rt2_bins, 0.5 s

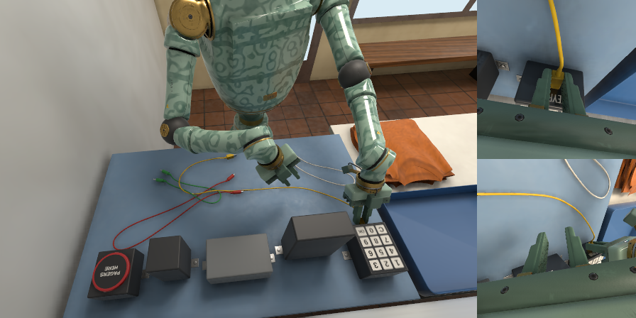R 474 -113 119, 21 50 -84, -1 86 51, 26. L 656 30 47, 42 -14 -90, 34 94 1, 16. Base. Camera 732 -401 709, -54 24 -80, 43 90 -2

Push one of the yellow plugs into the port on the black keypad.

0 128 128 128 128 128 128 195 121 130 125 130 137 128 254 129 128 128
